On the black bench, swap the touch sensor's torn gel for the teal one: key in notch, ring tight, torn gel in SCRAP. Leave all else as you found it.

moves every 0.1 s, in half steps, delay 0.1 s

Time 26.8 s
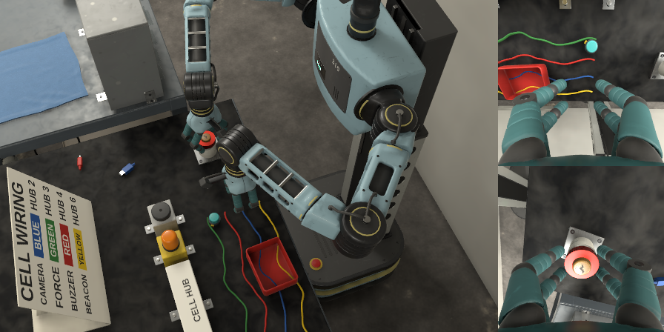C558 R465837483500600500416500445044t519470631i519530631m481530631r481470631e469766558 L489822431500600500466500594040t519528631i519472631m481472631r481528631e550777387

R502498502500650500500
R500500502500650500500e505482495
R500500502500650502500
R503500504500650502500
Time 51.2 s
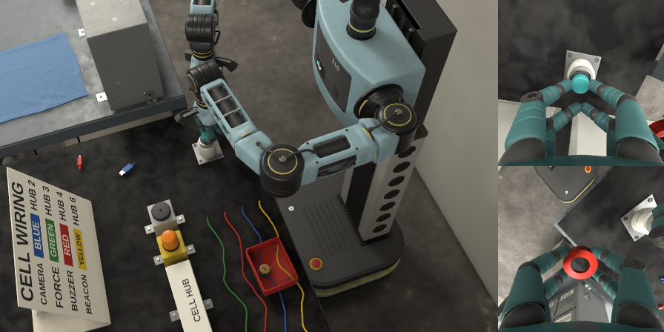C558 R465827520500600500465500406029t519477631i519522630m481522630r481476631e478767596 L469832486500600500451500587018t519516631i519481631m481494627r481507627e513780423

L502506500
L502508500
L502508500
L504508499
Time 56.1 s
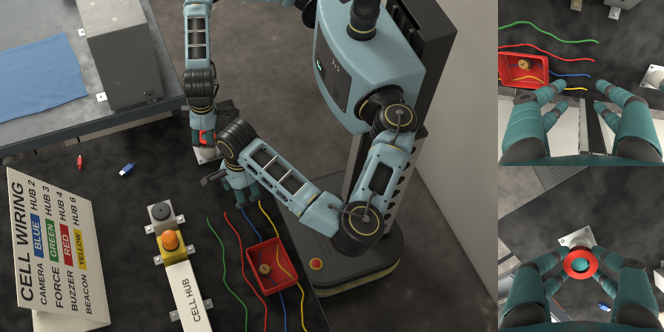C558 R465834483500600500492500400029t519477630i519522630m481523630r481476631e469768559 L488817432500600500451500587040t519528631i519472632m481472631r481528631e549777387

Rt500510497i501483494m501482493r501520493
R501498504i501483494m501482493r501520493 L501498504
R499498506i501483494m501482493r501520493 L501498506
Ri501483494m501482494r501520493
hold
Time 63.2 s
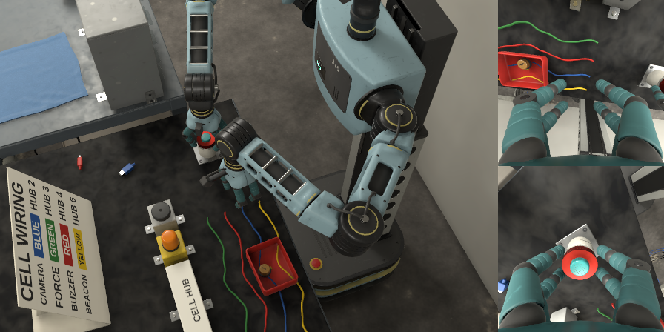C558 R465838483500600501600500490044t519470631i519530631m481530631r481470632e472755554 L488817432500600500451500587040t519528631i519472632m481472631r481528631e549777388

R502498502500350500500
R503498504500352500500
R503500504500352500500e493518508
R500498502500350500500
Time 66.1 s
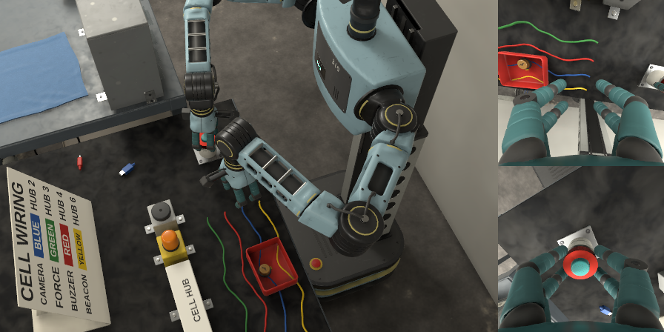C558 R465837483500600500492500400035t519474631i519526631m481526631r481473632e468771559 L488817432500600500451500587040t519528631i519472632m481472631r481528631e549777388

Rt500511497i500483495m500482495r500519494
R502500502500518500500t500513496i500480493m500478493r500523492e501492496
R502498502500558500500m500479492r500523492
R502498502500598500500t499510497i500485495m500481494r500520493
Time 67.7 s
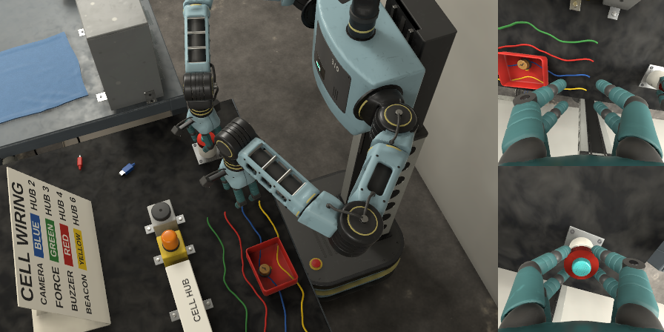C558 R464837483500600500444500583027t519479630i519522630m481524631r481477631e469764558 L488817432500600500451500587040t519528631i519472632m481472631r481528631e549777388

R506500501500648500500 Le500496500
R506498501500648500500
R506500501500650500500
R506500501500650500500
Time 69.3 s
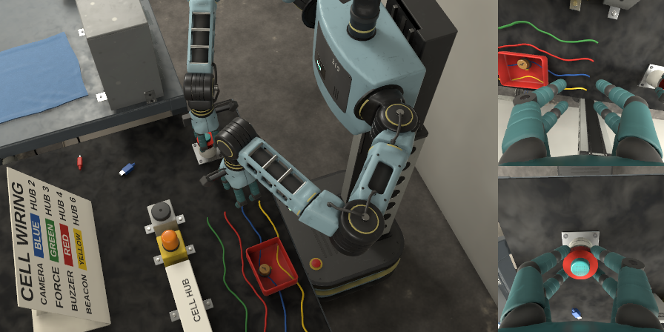C558 R465837483500600500525500403027t519478630i519521630m481523631r481476631e476748551 L488817432500600500451500587040t519528631i519472632m481472631r481528631e549776388

R502500502
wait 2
Rt500504499i500493498m500491498r500510498
Rt500501500i500499500m500499500r500501500
Rt500498500i500502500m500502500r500498500
Rt500496500i500504500m500504500r500496500
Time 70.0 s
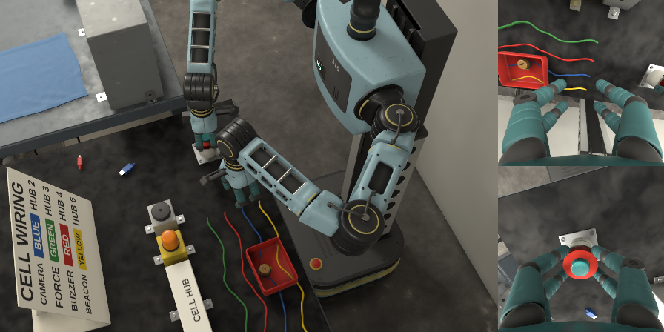C558 R465837483500600500513500401029t519477631i519522631m481524631r481475632e477747551 L488817432500600500451500587040t519528631i519472632m481472631r481528631e549776388

R502500502t500494500i500508500m500506500r500495500
Rt499493500i500508500m500506500r500495499
Rt499496500m500503500
Ri500502500r500499500
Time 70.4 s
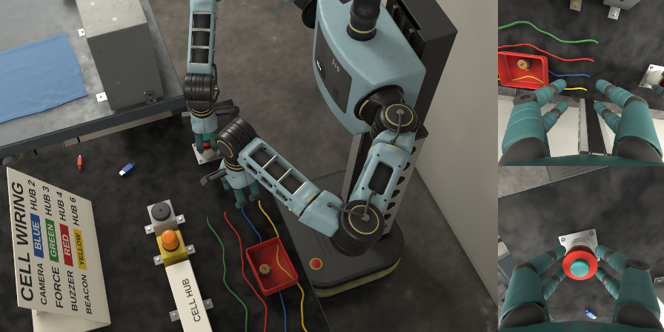C558 R465837483500600500513500401042t519470631i519529631m481530631r481470631e477748551 L488817432500600500451500587040t519528631i519472632m481472631r481528631e549776388

hold
Rr500501500
R500498502498482500500r500501500
R500498502500444500500
R502500502500404500500
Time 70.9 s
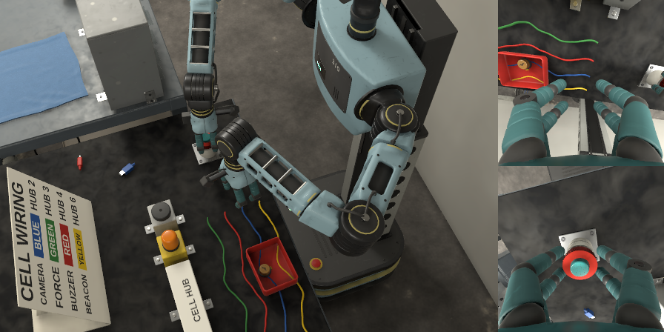C558 R465837483500600500518500402044t518470631i519530631m481530631r481470631e477748551 L488817432500600500451500587040t519528631i519472632m481472631r481528631e549776388

R503500504500374500500
R503500504500358500500
R501498504500352500500
R500498502500350500500
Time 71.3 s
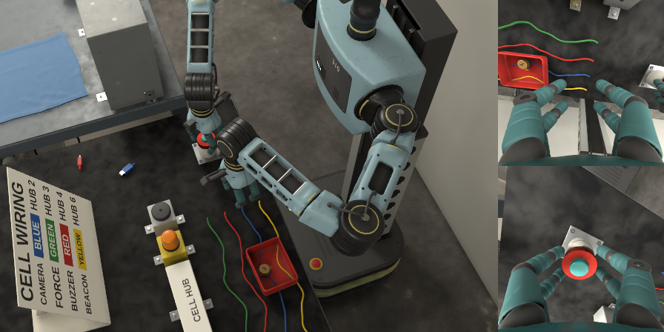C558 R465837483500600500579500439044t518470631i519530631m481530631r481470631e474752553 L488817432500600500451500587040t519528631i519472632m481472631r481528631e549776388

R500500502500350500500
R502500502500350500500
R502500502500350500500e493520506
R502500502500350500500
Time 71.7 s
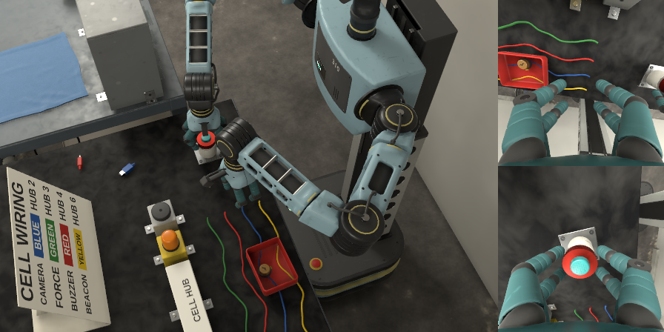C558 R465837483500600501597500523044t518470631i519530631m481530631r481470631e472757555 L488817432500600500451500587040t519528631i519472632m481472631r481528631e549776388

R502498502498352500500
R500498502498352500500
R500498502500350500500
R501500504500350500500
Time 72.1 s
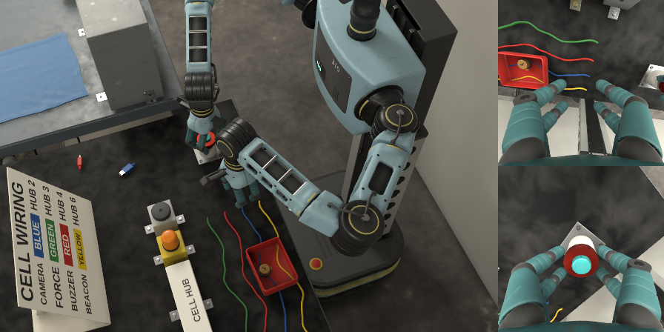C558 R465837483500600500543500590044t518470631i519530631m481530631r481470631e471760557 L488817432500600500451500587040t519528631i519472632m481472631r481528631e549776388

R502500502500350500500e495518503
R502500502500350500500
R502498502500350500500
R502498502500350500500
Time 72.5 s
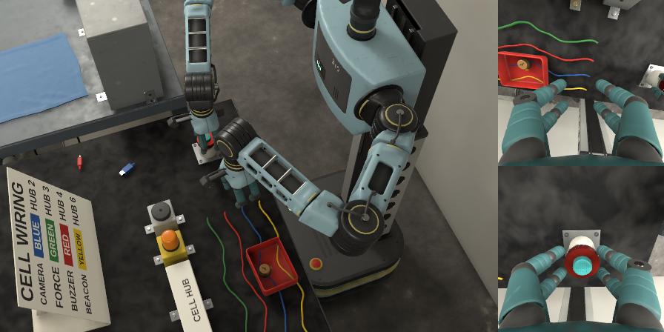C558 R465837483500600500457500590044t518470631i519530631m481530631r481470631e470764557 L488817432500600500451500587040t519528631i519472632m481472631r481528631e549776388

R500498502500350500500e497514505
R500500502500350500500
R501500504500350500500
R503500504500350498500
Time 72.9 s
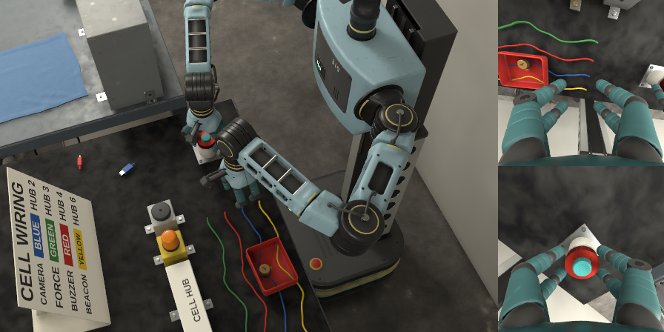C558 R465837483500600500403499523044t518470631i519530631m481530631r481470631e469766558 L488817432500600500451500587040t519528631i519472632m481472631r481528631e549776388

R502498502500350498500e498510502
R502498502500352500500
R500498502500352500500
R500500502500354500500
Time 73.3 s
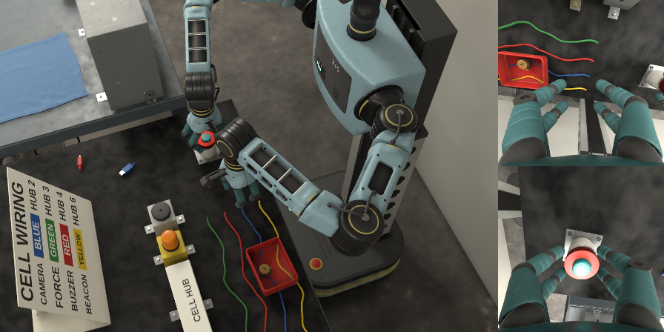C558 R465837483500600500420500439044t518470631i519530631m481530631r481470631e469768559 L488817432500600500451500587040t519528631i519472632m481472631r481528631e549776388

R500500502500362500500
R502500502500388500500
R502498502500432500500
R502498502
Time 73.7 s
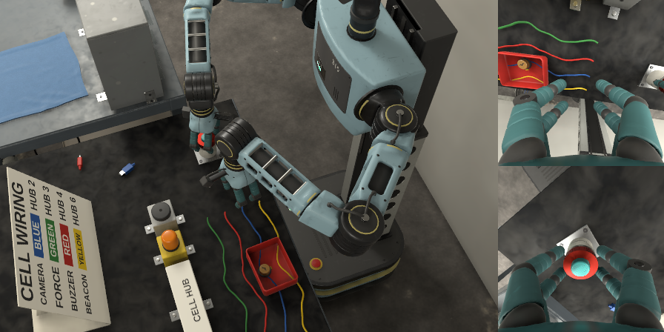C558 R465837483500600500484500401044t518470631i519530631m481530631r481470631e468771559 L488817432500600500451500587040t519528631i519472632m481472631r481528631e549776388

R502500502500492500500
hold
hold
Rt500504500i500496500m500495500r500505500
hold
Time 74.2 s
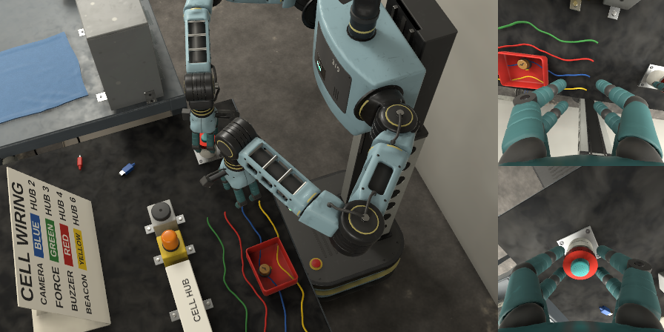C558 R465837483500600500492500400044t518470631i519530631m481530631r481470631e468771559 L488817432500600500451500587040t519528631i519472632m481472631r481528631e549776388

Rt500504500i500496500m500495500r500505500
Rt500504500i500496500m500495500r500501500
Rt500504500i500496500m500496500r500499500
Rt500501500i500498500m500497499r500503499
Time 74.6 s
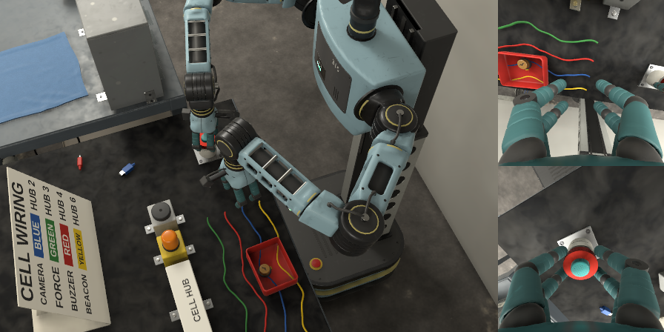C558 R465837483500600500492500400035t518474631i519526631m481526631r481473631e468771559 L488817432500600500451500587040t519528631i519472632m481472631r481528631e549776388

Rt500506498i500489497m500487496r500514496
Rt500513496i500480493m500478492r500524492
R502498502500504500500t500515495i500477491m500475491r500526491e501492496
R502498502500536500500t500513496i500480492
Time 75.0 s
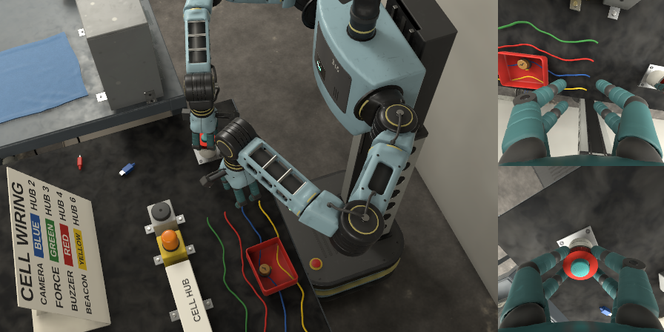C558 R465837483500600500491500400027t519478630i519521630m481523631r481475631e468771559 L488817432500600500451500587040t519528631i519472632m481472631r481528631e549776388

R502496502500578500500m500477491
R502498502500616500500t500511496i500482493m500478492r500524492
R502498502500636500500t500513496i500480492m500476491r500525491
R503498504500646500500t500514495i500478491m500474489r500527489
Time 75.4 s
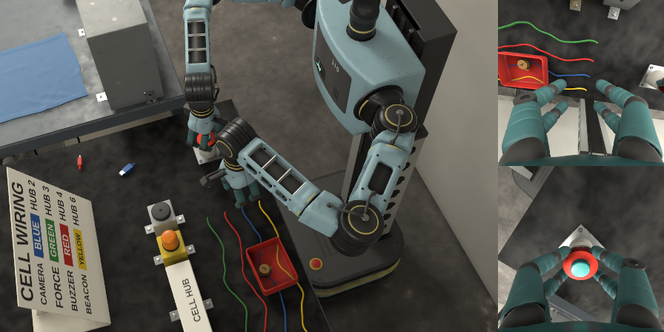C558 R465837483500600500448500415026t519478630i519521630m481523631r481475631e468770559 L488817432500600500451500587040t519528631i519472632m481472631r481528631e549776388

R503498504498648500500i500477490m500473488r500528489e502488500
R503498504498650500500m500474489
R505498503500650500500i500478491m500474490r500527490
R505498503500650500500
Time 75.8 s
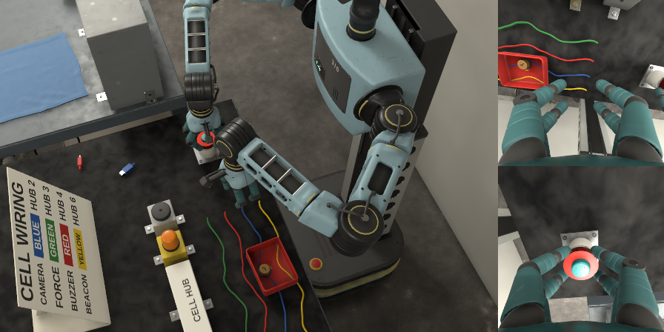C558 R465838483500600500401500486026t519479629i519521630m481523631r481476630e469768558 L488817432500600500451500587040t519528631i519472632m481472631r481528631e549776388

R505498503500650500500t499512496m500475490r500525490e503486495
R505498503500650500500
R507498503500650500500
R507498503500650500500i500479492r500525491e505482495
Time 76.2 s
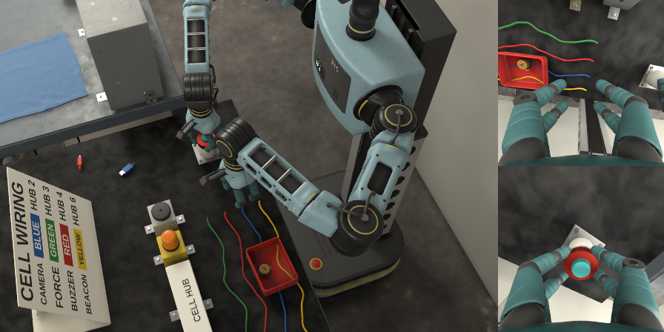C558 R464838483500600500427500568026t519479629i519521630m481523631r481476630e469765558 L488817432500600500451500587040t519528631i519472632m481472631r481528631e549776388

R507498503498650500500
R509498502500650500500
R508498500500650500500
R508498500500650500500
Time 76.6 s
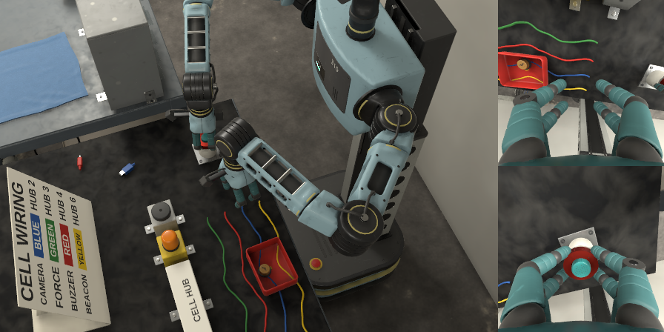C558 R464838484500600500507500600026t519479630i519521630m481523631r481476631e470762557 L488817432500600500451500587040t519528631i519472632m481472631r481528631e549776388

R508498500500648502500e506480491
R508498498500648502500e508476488
R508498498500650500500e509476486
R506498499500650500500
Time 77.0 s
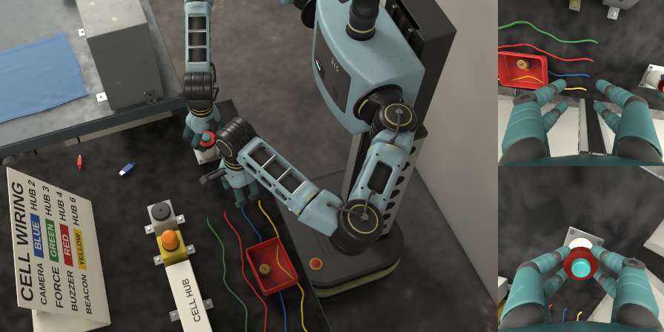C558 R464838484500600500582500558026t519479630i519521630m481523631r481476631e471759556 L488817432500600500451500587040t519528631i519472632m481472631r481528631e549776388

R505498497500650500500
R505498497500650500500
R504498497500650500500
R504498497500650500500
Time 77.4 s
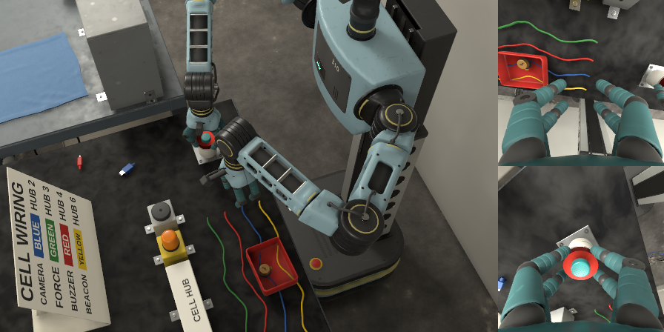C558 R465838484500600500596500473026t519478630i519521630m481523631r481475631e472755555 L488817432500600500451500587040t519528631i519472632m481472631r481528631e549776388

R504498497500648500500e515472483
R502498498500642500500
R502498500500630500500
R502498500500590500500
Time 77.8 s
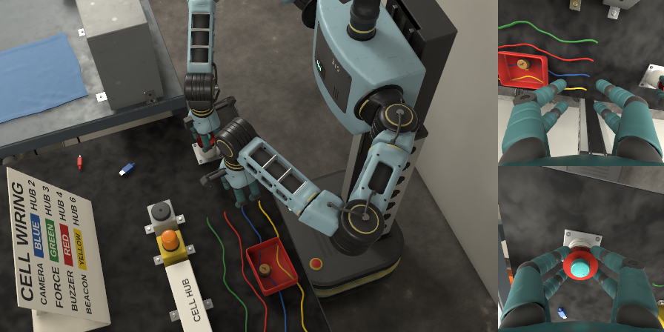C558 R465838484500600500542500409026t519478630i519521630m481523631r481475631e475751552 L488817432500600500451500587040t519528631i519472632m481472631r481528631e549776388

R502498500500548500500
hold
hold
hold
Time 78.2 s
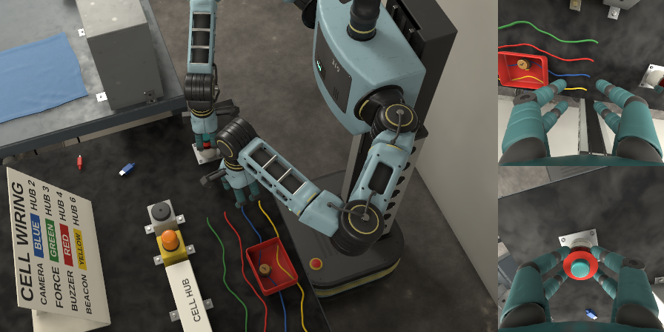C558 R465838483500600500512500401026t519478630i519521630m481523631r481475631e476748551 L488817432500600500451500587040t519528631i519472632m481472631r481528631e549776388

Rt500510497i500484494m500480493r500521493
Rt500504499i500494498m500492498r500508498
Rt500499500i500501500m500501500r500499500
Rt500497500i500503500m500503500r500497500
Rt500496500i500504500m500505500r500496500
hold
Rt500498500i500503500
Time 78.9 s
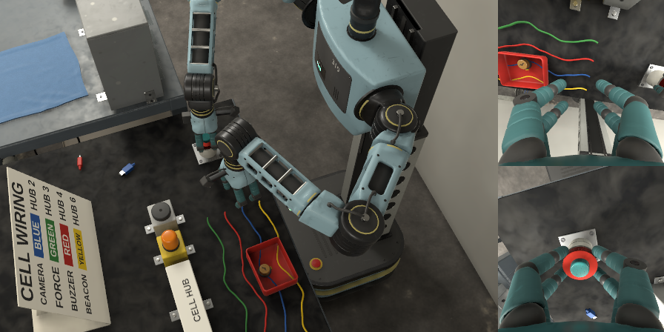C558 R465838483500600500513500401033t519475630i519524630m481526631r481472631e476748551 L488817432500600500451500587040t519528631i519472632m481472631r481528631e549776388

Rt500498500i500504500m500502500
Rt500498501
Rt500498501i500503501
R500498502500498500500t500498501i500502501m500501500
R500500502500480500500
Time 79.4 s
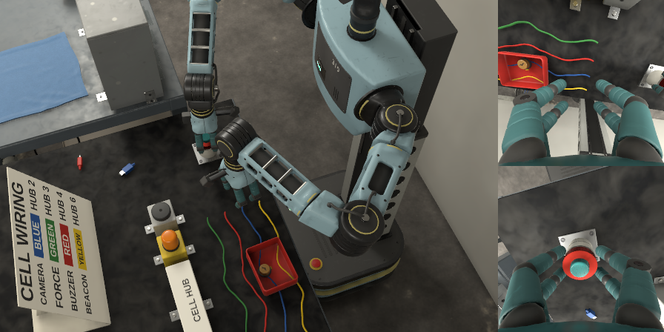C558 R465838483500600500513500401041t519471631i519529631m481529631r481470631e476748551 L488817432500600500451500587040t519528631i519472632m481472631r481528631e549776388

R500500502500456500500i500501500
R503500504500416500500
R503500504500384500500
R503498504500362500500
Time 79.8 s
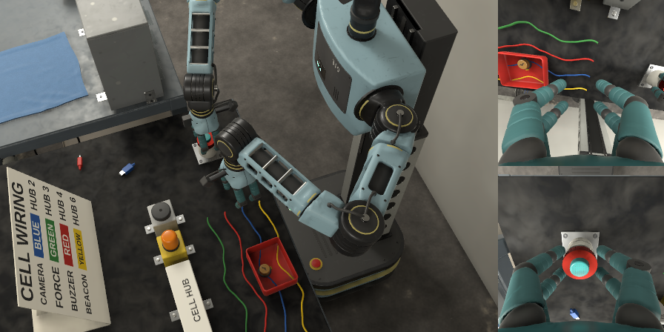C558 R465838483500600500543500410043t519470631i519530631m481529631r481470631e475750552 L488817432500600500451500587040t519528631i519472632m481472631r481528631e549776388

R500500502500354500500
R500498502500350500500
R502500502500350500500e489524508
R502498502500350500500
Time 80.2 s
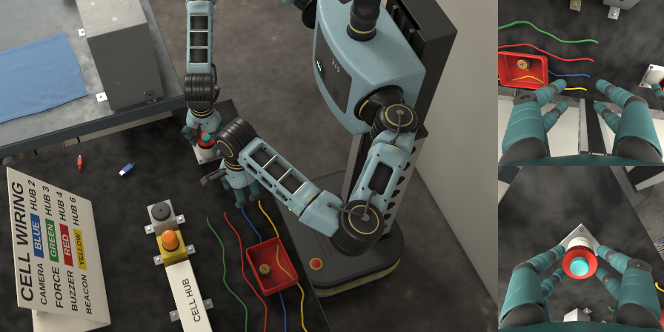C558 R465837483500600500597500474043t519470631i519530631m481529631r481470631e473755554 L488817432500600500451500587040t519528631i519472632m481472631r481528631e549776388

R502498502500350500500
R502498502500350500500
R500500502500350500500
R501500504500350500500e493518506
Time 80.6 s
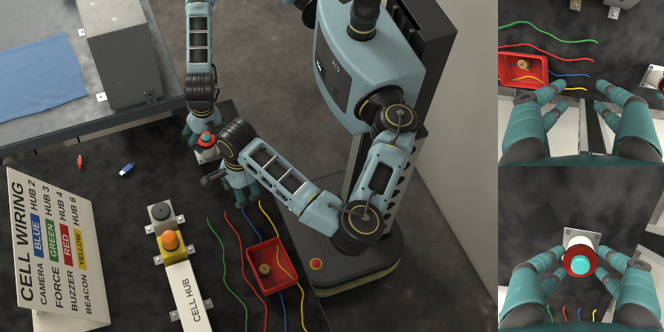C558 R465837483500600501581500559043t519470631i519530631m481529631r481470631e471759556 L488817432500600500451500587040t519528631i519472632m481472631r481528631e549776388

R501500504500354500500
R502498502498376500500
R502498502498404500500
R502500502500442500500
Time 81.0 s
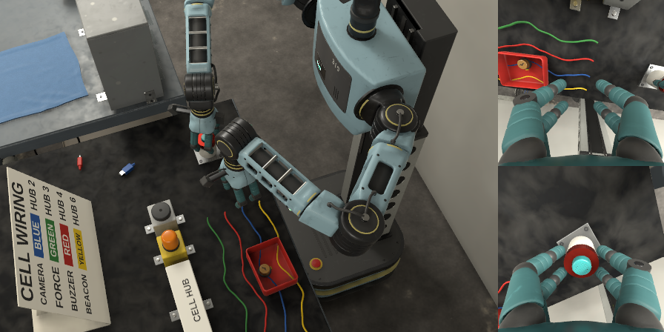C558 R465837483500600500513500599043t519470631i519530631m481529631r481470631e470762557 L488817432500600500451500587040t519528631i519472632m481472631r481528631e549776388

R502498502500472500500
hold
R500498502
hold
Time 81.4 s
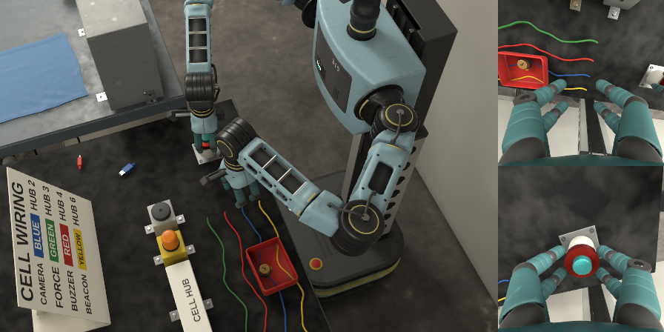C558 R465837483500600500494500600043t519470631i519530631m481529631r481470631e470763557 L488817432500600500451500587040t519528631i519472632m481472631r481528631e549776388

hold
Rt500505500i500495500m500496500r500505500
hold
Rt500505500m500496500
Rt500504500i500495500m500496500r500505500
Ri500496499
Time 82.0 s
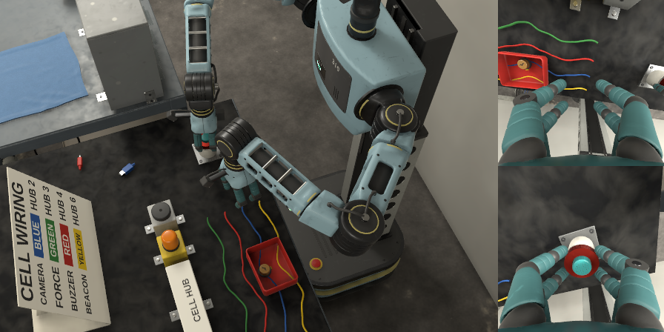C558 R465837483500600500495500600036t519475631i519527631m481526631r481474631e470763557 L488817432500600500451500587040t519528631i519472632m481472631r481528631e549776388

R502500502t500508498i500487497m500488497r500512497
Rt500513495i500479493m500481493r500519493
Rt500514495i500478493m500480493r500520493
R502498502500514500500t500512496i500481493m500483494r500516494
R502498502500546500500t500510497i500482494m500484495r500515495
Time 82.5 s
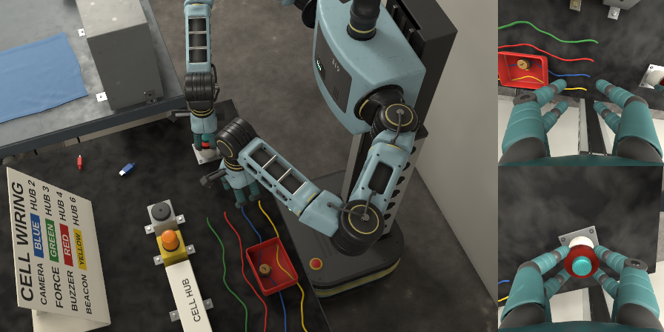C558 R465838483500600500495500600031t519478630i519525631m481523630r481478630e470763557 L488817432500600500451500587040t519528631i519472632m481472631r481528631e549776388

R502498502500582500500m500485495r500514495
R502498502500616500500e505484495
R502498502500636500500t499511496i500480493m500483494r500517494
R502500502500646500500t499513496i500478492m500481493r500519493
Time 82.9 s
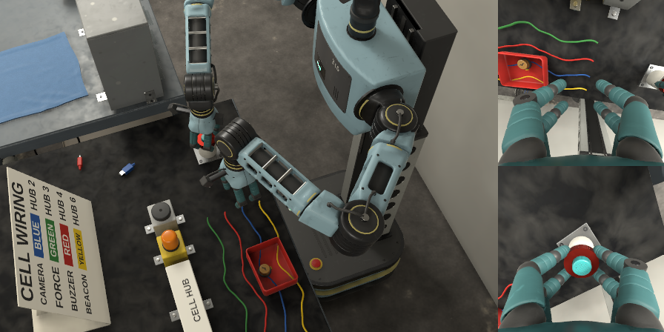C558 R465838483500600500534500594031t519477630i519524631m481523630r481478630e470762557 L488817432500600500451500587040t519528631i519472632m481472631r481528631e549776388

R503500504500650500500t499515495i500476491m500478492r500522492
R503500504500650500500t500516495i500475491r500523491e508478490
R505500503500650500500m500477492
R505500503500650500500m500478492
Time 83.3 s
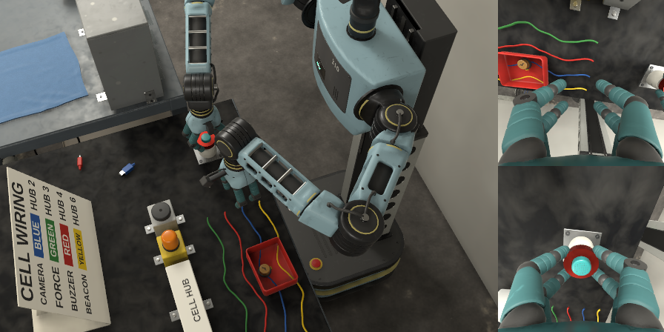C558 R465838483500600500594500535030t519477630i519524630m481522630r481478630e471758556 L488817432500600500451500587040t519528631i519472632m481472631r481528631e549776388

R505500503500644500500
R505500503500628500500i500477491m500479492r500522491
R505500503500600500500t499516495i500479492
R505500503500560500500
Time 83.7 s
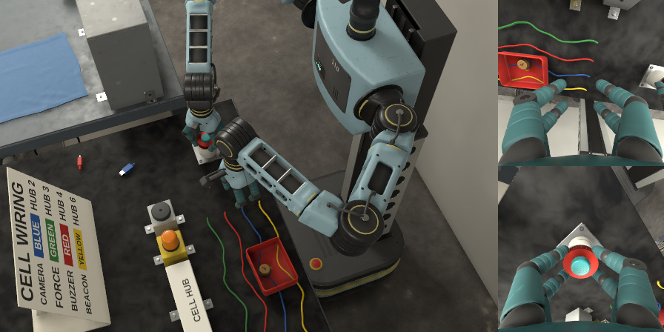C558 R465838483500600500589500454030t519476631i519522630m481522630r481479630e473754554 L488817432500600500451500587040t519528631i519472632m481472631r481528631e549776388

Rr500520492
hold
Rt500515495i500482493m500481493r500519493
hold
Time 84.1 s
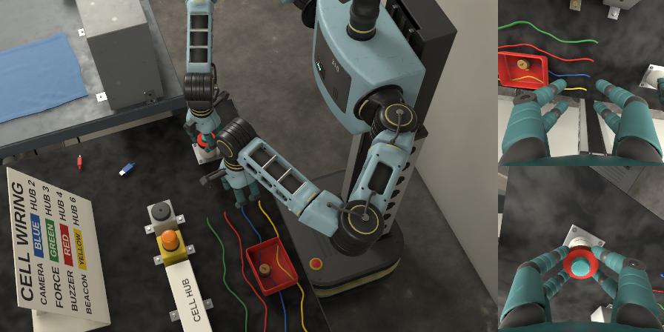C558 R465838483500600500575500434029t519477630i519522630m481522630r481478630e473753554 L488817432500600500451500587040t519528631i519472632m481472631r481528631e549776388

Rt500512496i500486495m500485495r500515495
Rt500504499i500494499m500494499r500506499
Rt500499500i500501500m500501500r500499500
Rt500497500i500503500m500503500r500497500
Rt500495500i500505500m500505500r500496500
Rt499487500i500514500m500513500r500487500
R502498502500502500500t499487500i500516500r500485500
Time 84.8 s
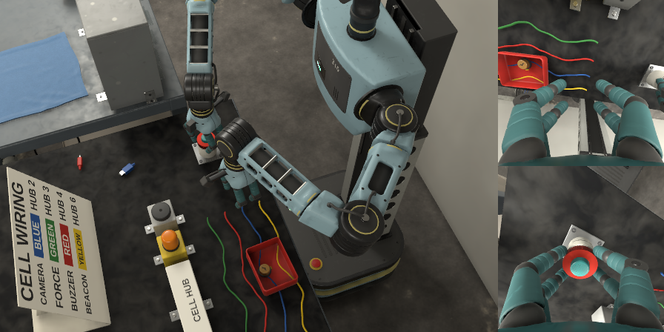C558 R465838483500600500574500433037t519472631i519525630m481526630r481474631e473753554 L488817432500600500451500587040t519528631i519472632m481472631r481528631e549776388

R502498502t500492501i500511501r500486500
Rt500498500i500504500r500495500
hold
Rt500501500i500499500m500501501r500502500
hold
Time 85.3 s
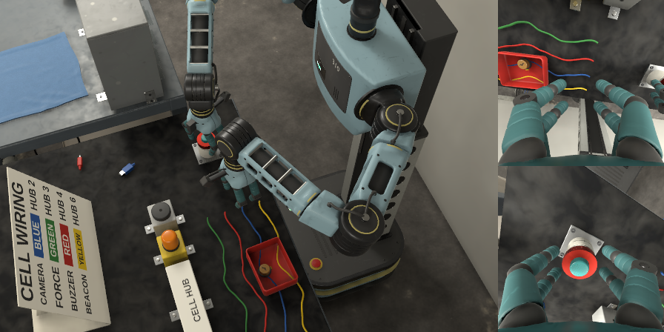C558 R465838483500600500573500432058t518463631i519537631m481537631r481462631e473753554 L488817432500600500451500587040t519528631i519472632m481472631r481528631e549776388

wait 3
R502488502
R503474504
R501446506
R498424511
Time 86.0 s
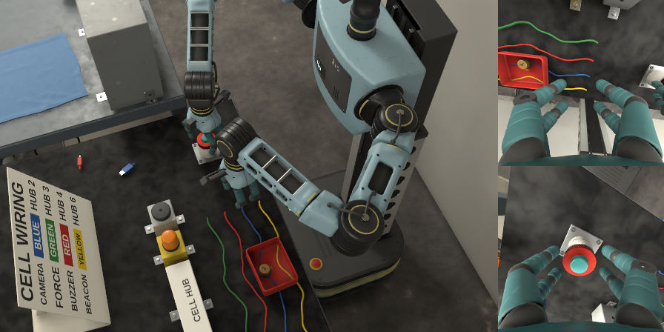C558 R465835483500600500573500432058t518463631i519537631m481537631r481462631e474752554 L488817432500600500451500587040t519528631i519472632m481472631r481528631e549776388

R491406535
R482402561
R474416583e519470580
R471438588
